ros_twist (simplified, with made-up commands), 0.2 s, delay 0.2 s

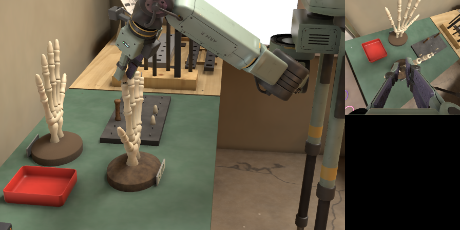R 644 381 1120, 41 -43 -81, -47 -85 22, 14. Base. Camera 386 1456 1491, 12 -91 -40, -99 -14 1

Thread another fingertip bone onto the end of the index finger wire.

twist: {linear: {x: 0.000, y: 0.000, z: 0.000}, angular: {x: 0.00, y: 0.00, z: 0.00}}
gripper: {position: 0.008}
cmd_vel: {linear: {x: 0.000, y: 0.000}, angular: {z: 0.00}}
